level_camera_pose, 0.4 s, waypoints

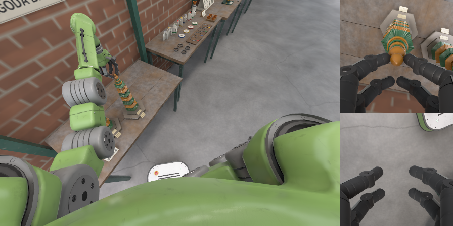R 477 633 144, 0 100 0, -98 0 21, 36, tips 18 -26 147, 18 26 147, -18 26 146, -18 -26 146. L -352 486 540, 2 100 3, -36 3 -93, 17, tips 18 17 146, 18 -16 146, -18 -9 144, -18 8 144. Base. Camera 908, 0 87 49, 100 0 0
R619658286500600500402500521036t500500500i500500500m500500500r500500500 L412621385502600503464503407017t500500500i500500500m500500500r500500500 B500500500

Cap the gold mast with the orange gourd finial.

L414612385502600503465503406038t500510500i500488500m500483502r500519502
